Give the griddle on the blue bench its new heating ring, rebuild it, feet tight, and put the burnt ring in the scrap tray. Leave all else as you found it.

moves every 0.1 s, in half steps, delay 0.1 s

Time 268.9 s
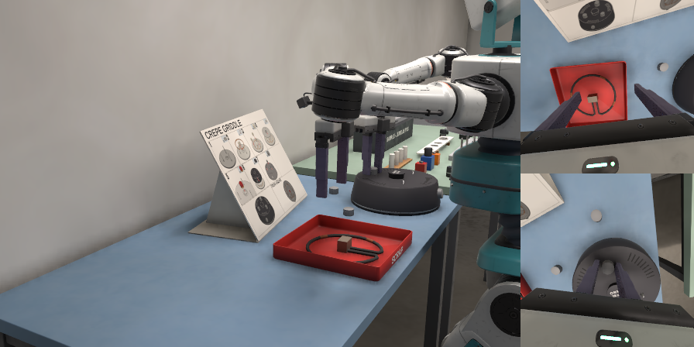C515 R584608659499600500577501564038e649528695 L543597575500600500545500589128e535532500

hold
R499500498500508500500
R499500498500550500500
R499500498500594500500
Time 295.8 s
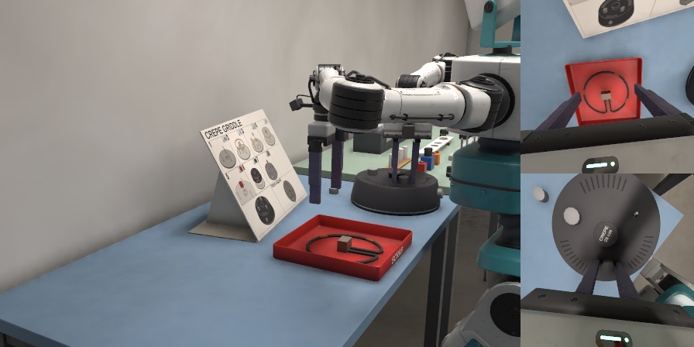C515 R601608633500600500600500496039e645533693 L538597563500600500545500589128e541534488

R500500500500380500500e500500500
R500500500500380500500
R500500500500390500462
R500500500500432500500
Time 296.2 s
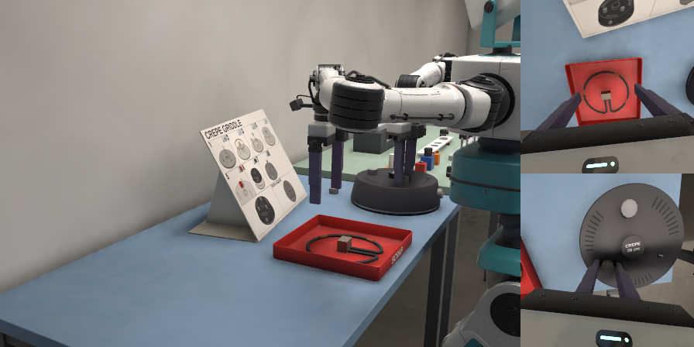C515 R601608633500600500565500576039e645533694 L538597563500600500545500589128e541534488

hold
R500500500
R500500500500508500500
R500500500500550500500
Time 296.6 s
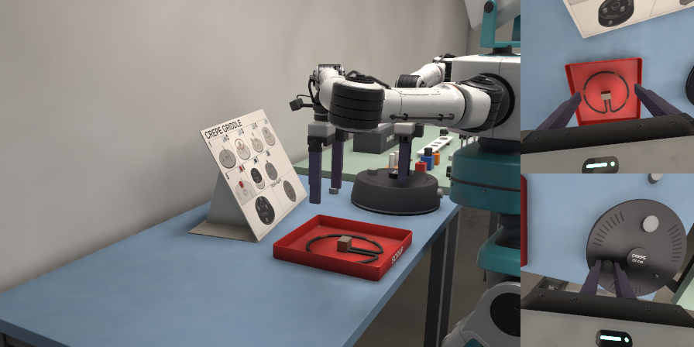C515 R601608633500600500540500592029e645534694 L538597563500600500545500589128e541534488

R500500500500596500500e499490498
R499500498500616500500
R499500498500618500500
R499500498500620500500
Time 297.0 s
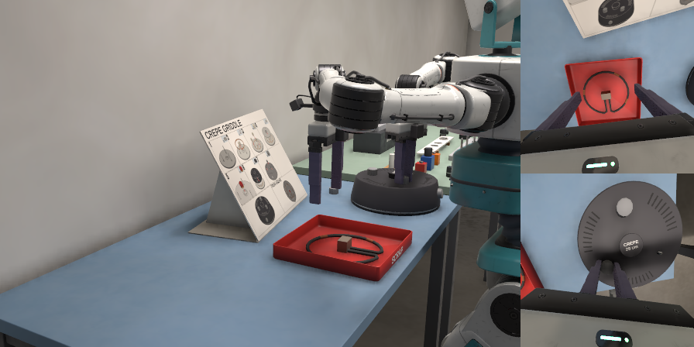C515 R601608633500600500584500554029e645533694 L538597563500600500545500589128e541534488

R499500498500620500500
R499500498500620500500
R499500498500620500500e497492497
R497500499500618500500
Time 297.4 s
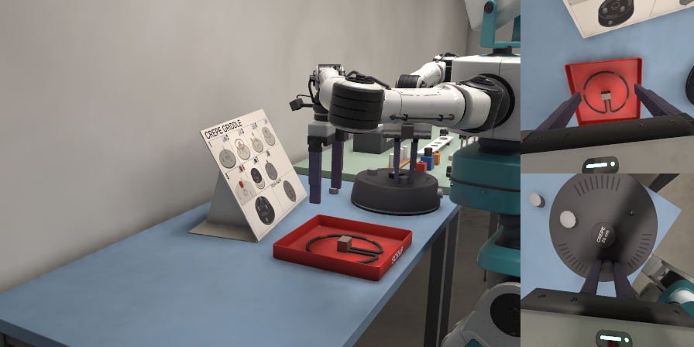C515 R601608633500600500595500468029e645533694 L538597563500600500545500589128e541534488

R497500499500618500500
R497500499500620500500
R497500499500620500500
R497500499500620500500e500492500
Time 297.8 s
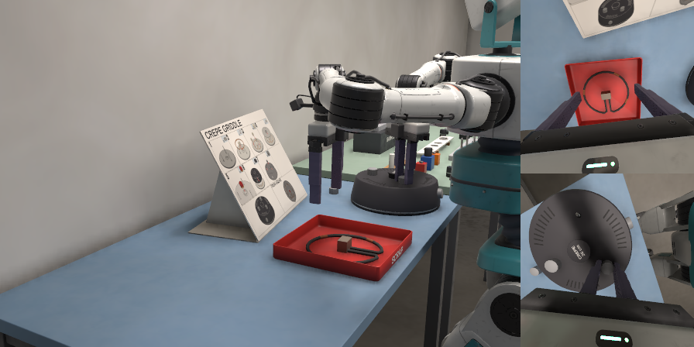C515 R601608633500600500535500406029e645532693 L538597563500600500545500589128e541534488

R497500499500620500500
R497500499500620500500
R498500501500620500500
R498500501500620500500e499492498
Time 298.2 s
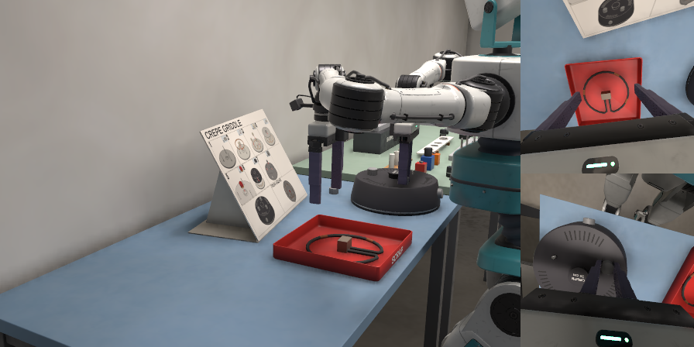C515 R601608633500600500448500415029e645531693 L538597563500600500545500589128e541534488

R498500501500620500500
R498500501500620500500
R498500501500610500510
R498500501500568500509
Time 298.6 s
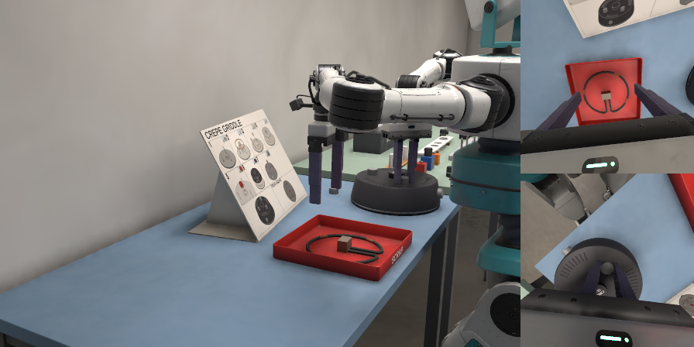C515 R601608633500600500401500488029e645530693 L538597563500600500545500589128e541534488

R498500501500526500500
hold
hold
hold
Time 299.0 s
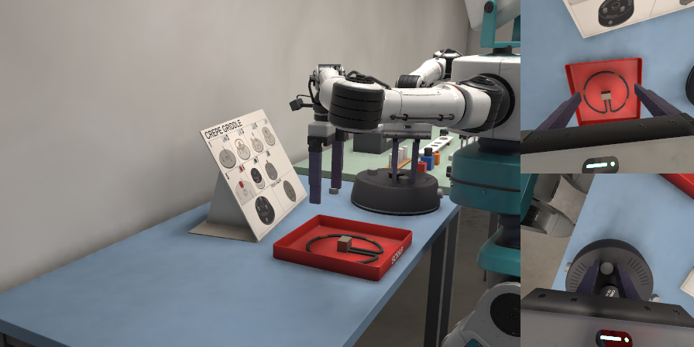C515 R601608633500600500402500519038e645530693 L538597563500600500545500589128e541534488

hold
hold
R500500500500450500500
R500500500500400500500
R500500500500382500500e500500500
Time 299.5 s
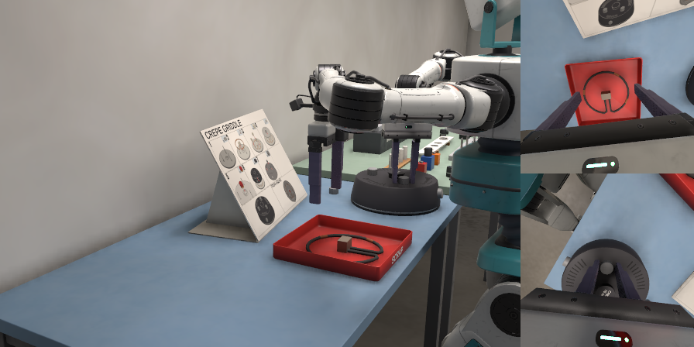C515 R601608633500600500400500493038e645530693 L538597563500600500545500589128e541534488

R500500500500380500500
R500500500500380500500
R500500500500380500500
R500500500500380500500e501502502
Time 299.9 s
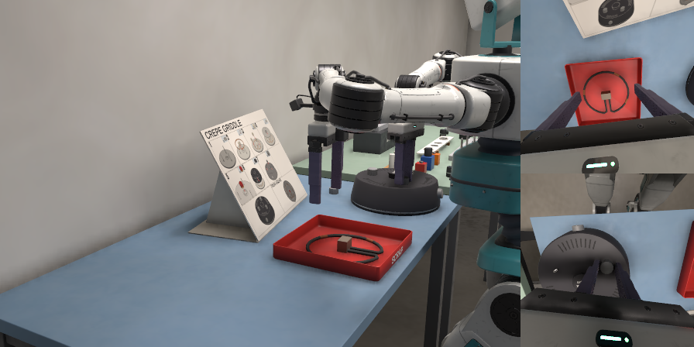C515 R601608633500600500443500418038e645531693 L538597563500600500545500589128e541534488

R500500500500380500500
R500500500500382500500
R500502500500382500500e500500500
R500500500500380500500
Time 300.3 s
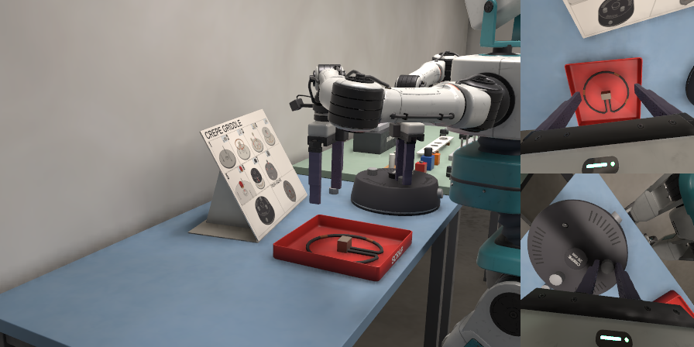C515 R601608633500600500528500404038e644532693 L538597563501600500545500589128e541534488

R502500499500380500500
R500500500498380501500
R500500500498380501500
R500500500500382500500e500500500
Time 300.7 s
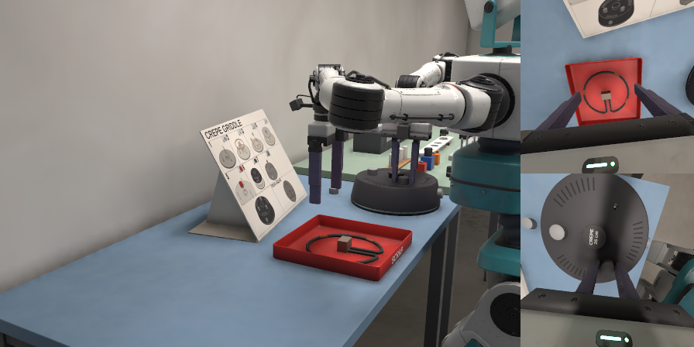C515 R601608633500600500593500463038e645533693 L538597563500600500545500589128e541534488

R500500500502382499500
R500500500500380500500
R500500500500380500500
R501500502500380500500e499498498
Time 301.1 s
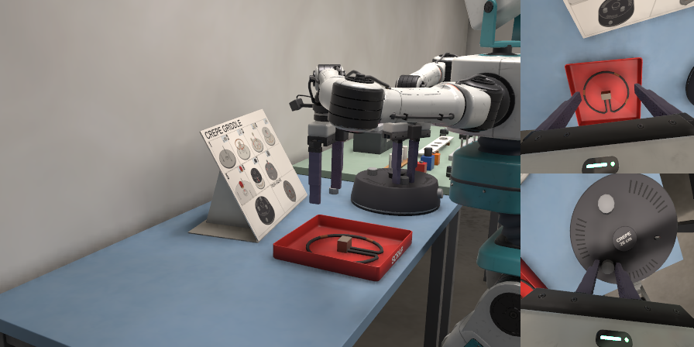C515 R601608633500600500587500549038e645533694 L538597563500600500545500589128e541534488

R500500500500380500500
R500500500500382500500
R500500500500390500462
R500500500502432499500
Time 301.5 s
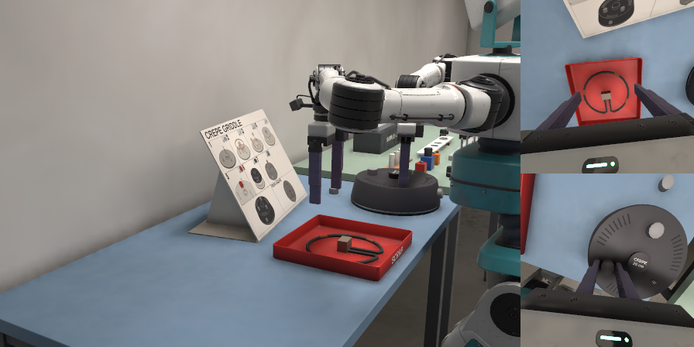C515 R601608633500600500517501599038e645534694 L538597563500600500545500589128e541534488

hold
R500500500500498500500
R500500500498508501500
R500500500500550500500
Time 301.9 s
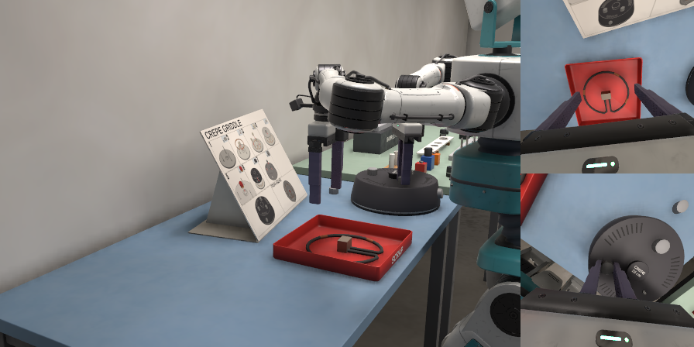C515 R601608633500600500498500600029e645534694 L538597563500600500545500589128e541534488

R500500500498594501500e502492499
R500500500498616501500
R500500500500618500500
R499500498500620500500
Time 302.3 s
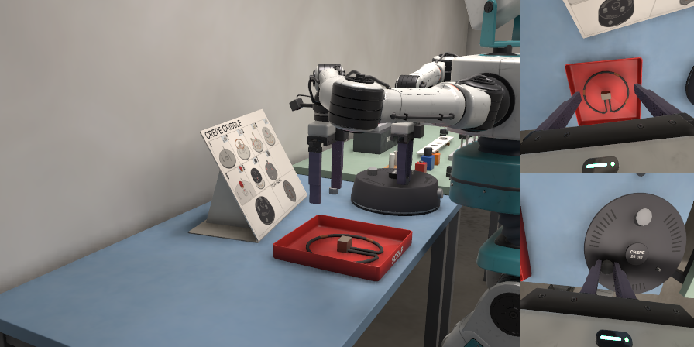C515 R601608633500600500562500578029e645533693 L538597563500600500545500589128e541534488

R499500498500620500500
R499500498501620502500e500496500
R499500498501620502500
R499500498500618500500e499490498
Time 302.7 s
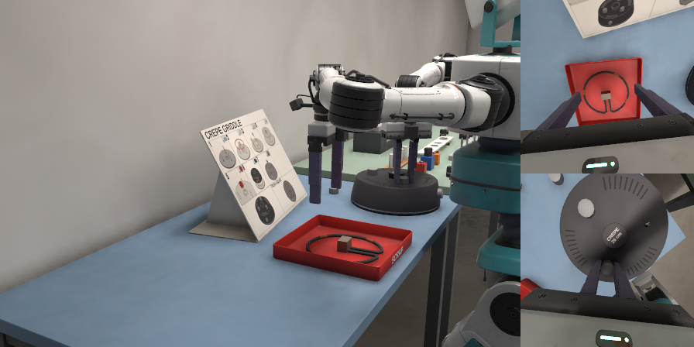C515 R601608633500600500600500500029e645533694 L538597563500600500545500589128e541534488

R497500499501618502500
R497500499501620502500
R497500499501620502500
R497500499501620502500
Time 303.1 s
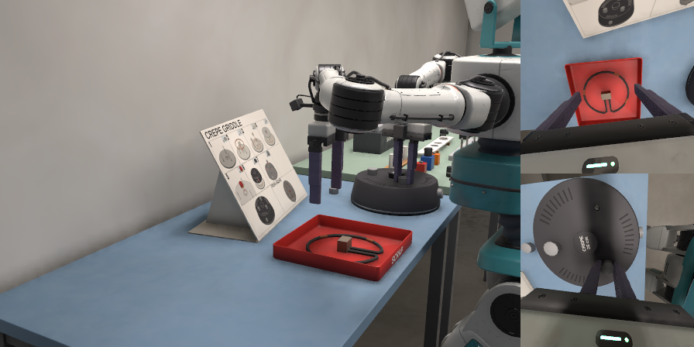C515 R601608633501600500563500422029e645532693 L538597563500600500545500589128e541534488

R497500499501620502500
R497500499501620502500e500492500
R497500499501618502500
R498500501502618499500
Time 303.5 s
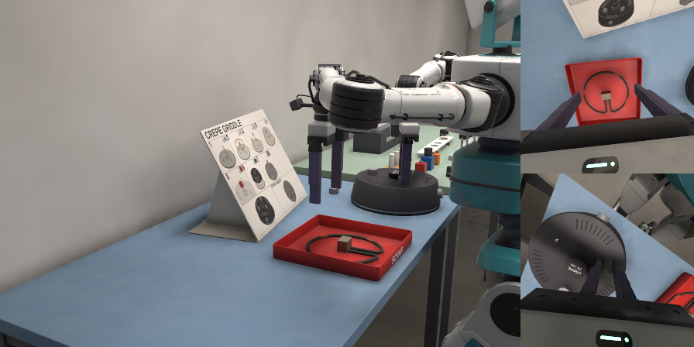C515 R601608633500600499478500402029e645532694 L538597563500600500545500589128e541534488

R498500501502620499500
R498500501502622499500e497488497
R498500501502622499500
R498500501502624499500
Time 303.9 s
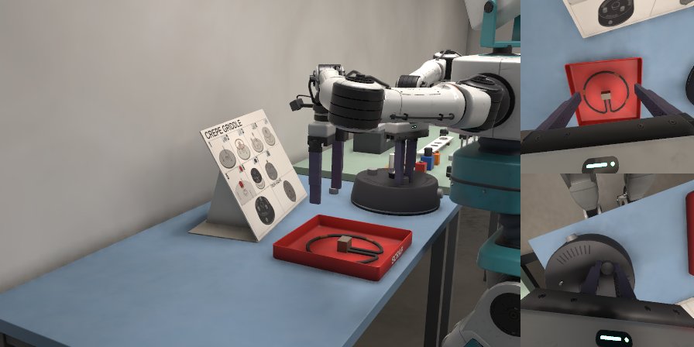C515 R601608633500600500411500455029e645531693 L538597563500600500545500589128e541534488

R498500501500616500500
R498500501500574500500
R498500501500528500500
hold
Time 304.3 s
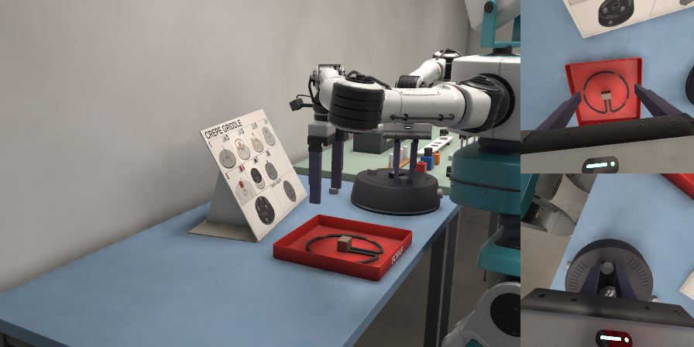C515 R601608633500600500402500518029e645530693 L538597563500600500545500589128e541534488

hold
R500500500500504500516
hold
R500500500500502500500
hold
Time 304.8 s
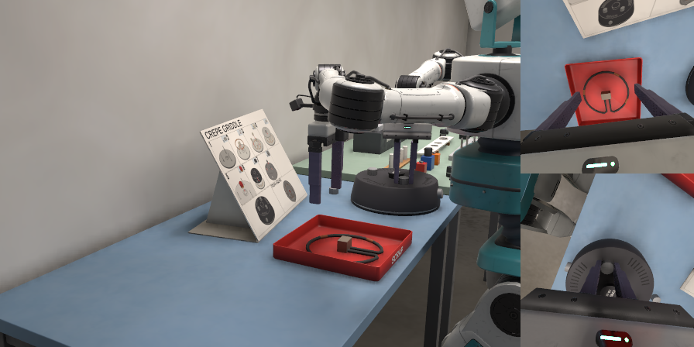C515 R601608633500600500402500519029e645530693 L538597563500600500545500589128e541534488

hold
hold
R500500500
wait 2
R500478500
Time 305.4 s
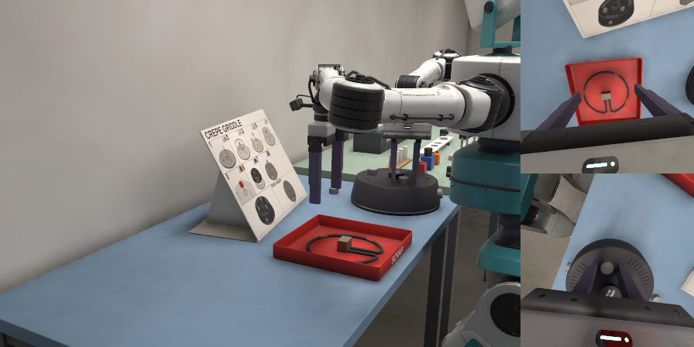C515 R601608633500600500402500520045e645530693 L538597563500600500545500589128e541534488

R495456504500494500500
R467454532500462500500
R437464562500430500500
R421480578500414500500
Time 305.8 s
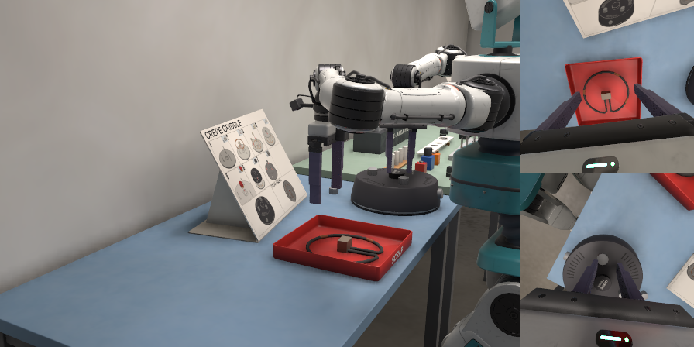C515 R596600637500600500400500500045e646527693 L538597563500600500545500589128e541534488

R416492583500410500500
R413498585500410500500
R413502585501412502500e472506486
R413502585501412502500
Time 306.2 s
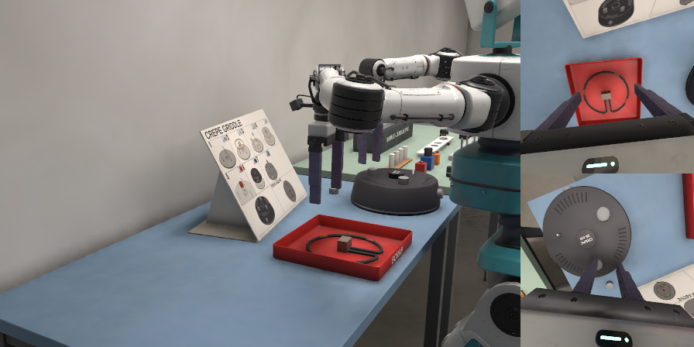C515 R578598655501600499421500439045e644530693 L538597563500600500545500589128e541534488

R415506584501410504500
R424530575501410504500
R437556562503412503500
R462576536503420501500
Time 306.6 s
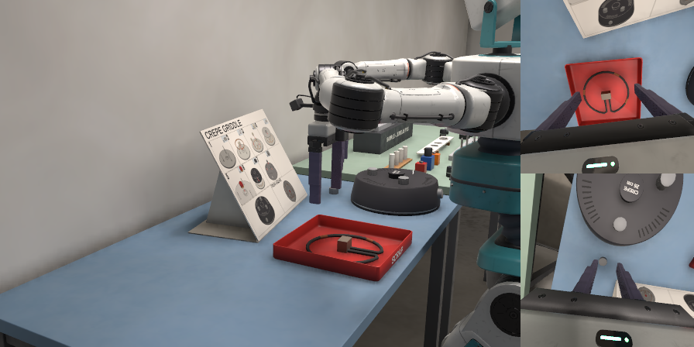C515 R561602672501600499476499403045e635533688 L538597563500600500545500589128e541534488

R485582511503434501500
R498568501501458504500
R499548498501480504500
R500524500
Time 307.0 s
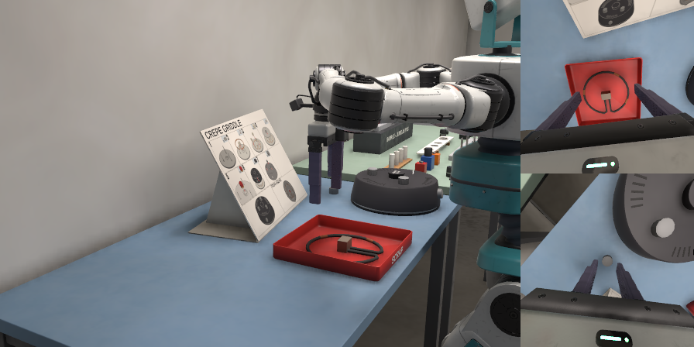C515 R558617675500600500516499401045e632541685 L538597563500600500545500589128e541534488

R499508498
R500500500500500500500
hold
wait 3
R500520500
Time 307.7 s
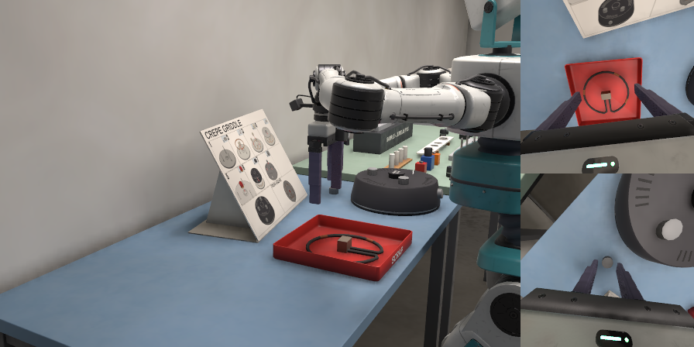C515 R558619675500600500518500402045e632542685 L538597563500600500545500589128e541534488

R502540499
R502540499
R500526500500500500460
R500514500500500500460
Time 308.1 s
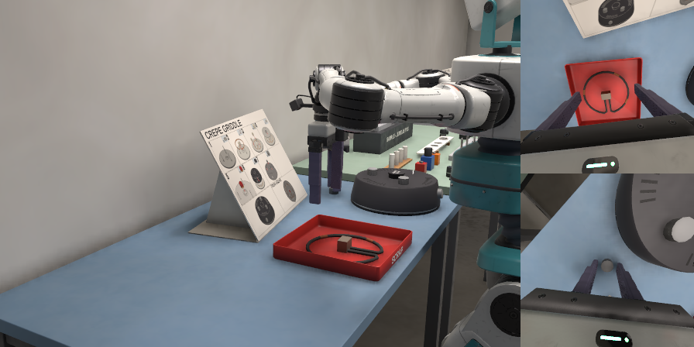C515 R558625675500600500518500402045e631546685 L538597563500600500545500589128e541534488

R500508500500500500460
hold
hold
R501500502500500500470
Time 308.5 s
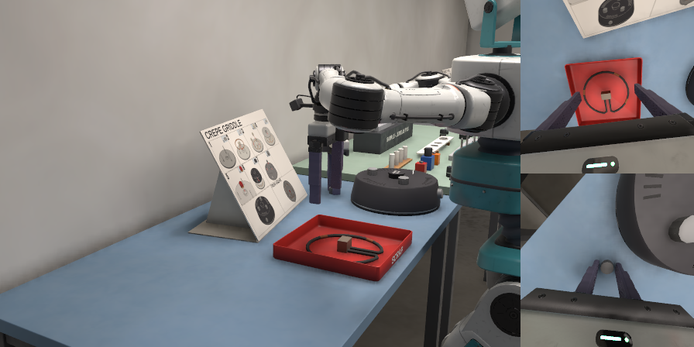C515 R558627675500600500518500402030e631547685 L538597563500600500545500589128e541534488

hold
hold
hold
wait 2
R500466500500474500500
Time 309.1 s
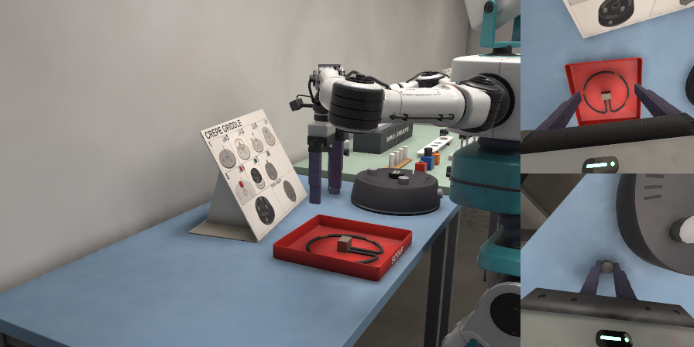C515 R558627675500600500518500402029e631547685 L538597563500600500545500589128e541534488

R500432500500444500500
R499408498500420500500
R503404497500404500500
R518404496500394500500
